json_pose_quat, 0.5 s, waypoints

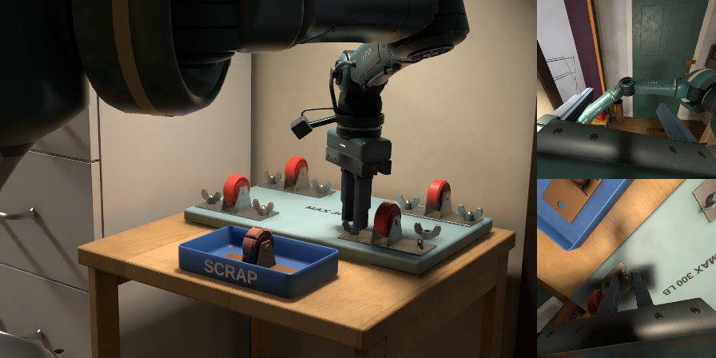R 580 -292 53, 0 1 -100, 79 61 0, 24. L 400 -86 470, -26 -96 -7, -93 27 -26, 110. Base. Camera -588 -463 398, 94 24 -24, 25 -97 1
{"right": {"position": [0.580, -0.292, 0.053], "rotation": [0.004, -0.443, -0.896, -0.003], "gripper": 0.024}, "left": {"position": [0.400, -0.086, 0.470], "rotation": [0.483, 0.363, -0.635, 0.482], "gripper": 0.110}, "base": [0.000, 0.000, 0.000]}

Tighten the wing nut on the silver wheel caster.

{"right": {"position": [0.580, -0.293, 0.042], "rotation": [0.004, -0.429, -0.903, -0.004], "gripper": 0.001}, "left": {"position": [0.400, -0.085, 0.471]}}
